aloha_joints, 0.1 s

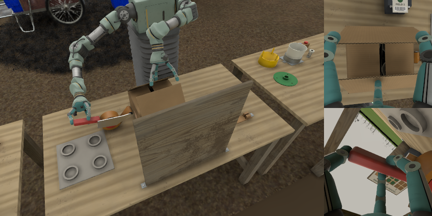R joints 16 68 -31 68 37 19 -74, 594 -634 123, 99 -3 -11, 1 98 -18, 55, tips 0 -61 146, 20 16 149, -11 17 147. L joints 104 -16 -100 56 -124 83 -7, 619 -200 254, 52 -12 -85, 40 -84 36, 142, tips 0 82 147, 71 -41 147, -74 -43 145. Torso joints 347. Base. Camera 1371 -518 921, -63 26 -73, 41 91 -2
[1.812, -0.285, -1.749, 0.981, -2.156, 1.443, -0.114, 1.00, 0.000, 0.082, 0.147, 0.071, -0.041, 0.147, -0.074, -0.043, 0.145, 0.280, 1.191, -0.538, 1.192, 0.644, 0.324, -1.300, 0.39, 0.000, -0.061, 0.146, 0.020, 0.016, 0.149, -0.011, 0.017, 0.147, 0.347, 0.000, 0.000, 0.000]

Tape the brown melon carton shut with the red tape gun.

[1.685, -0.234, -1.697, 0.922, -2.124, 1.304, -0.165, 0.95, 0.000, 0.083, 0.147, 0.071, -0.041, 0.147, -0.066, -0.040, 0.149, 0.279, 1.173, -0.532, 1.180, 0.637, 0.340, -1.308, 0.28, 0.001, -0.040, 0.146, -0.028, 0.000, 0.114, 0.026, -0.005, 0.115, 0.347, 0.000, 0.000, 0.000]
